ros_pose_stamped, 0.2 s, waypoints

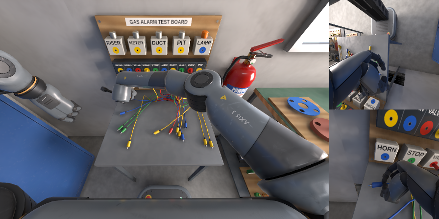R 621 240 791, 15 38 -91, 94 -33 2, 0, tips 16 37 107, 24 52 108, 6 44 68, -13 40 60. L 407 372 955, 62 30 -72, 44 63 64, 6, tips 17 -30 107, 25 -63 109, 6 -44 75, -13 -40 67. Base. Head 0 50. Camera 127 0 1281, 65 0 -76, 0 -100 0
right_pose: {position: {x: 0.6208, y: 0.2402, z: 0.7913}, orientation: {x: -0.797, y: -0.567, z: -0.173, w: 0.113}}
right_gripper: {position: 0.0000}
right_thumb: {thumb_x: 0.0161, thumb_y: 0.0375, thumb_z: 0.1066}
right_index: {index_x: 0.0244, index_y: 0.0519, index_z: 0.1079}
right_middle: {middle_x: 0.0056, middle_y: 0.0440, middle_z: 0.0681}
right_ring: {ring_x: -0.0133, ring_y: 0.0404, ring_z: 0.0598}
left_pose: {position: {x: 0.4075, y: 0.3718, z: 0.9545}, orientation: {x: 0.334, y: 0.866, z: 0.273, w: 0.254}}
left_gripper: {position: 0.0063}
left_thumb: {thumb_x: 0.0169, thumb_y: -0.0305, thumb_z: 0.1072}
left_index: {index_x: 0.0254, index_y: -0.0627, index_z: 0.1086}
left_middle: {middle_x: 0.0056, middle_y: -0.0438, middle_z: 0.0751}
left_ring: {ring_x: -0.0131, ring_y: -0.0403, ring_z: 0.0668}
base: {forward: 0.0000, left: 0.0000, turn_left: 0.000}
head: {pan: -0.001, tilt: 0.869}

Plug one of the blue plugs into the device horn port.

right_pose: {position: {x: 0.6209, y: 0.2413, z: 0.8051}, orientation: {x: -0.797, y: -0.568, z: -0.173, w: 0.113}}
right_thumb: {thumb_x: 0.0183, thumb_y: 0.0428, thumb_z: 0.1049}
right_index: {index_x: 0.0244, index_y: 0.0458, index_z: 0.1048}
right_middle: {middle_x: 0.0056, middle_y: 0.0440, middle_z: 0.0651}
right_ring: {ring_x: -0.0133, ring_y: 0.0414, ring_z: 0.0578}
left_pose: {position: {x: 0.4076, y: 0.3719, z: 0.9543}, orientation: {x: 0.334, y: 0.866, z: 0.273, w: 0.254}}
left_gripper: {position: 0.0068}
left_thumb: {thumb_x: 0.0168, thumb_y: -0.0306, thumb_z: 0.1072}
left_index: {index_x: 0.0253, index_y: -0.0628, index_z: 0.1085}
left_middle: {middle_x: 0.0056, middle_y: -0.0439, middle_z: 0.0756}
left_ring: {ring_x: -0.0131, ring_y: -0.0403, ring_z: 0.0669}
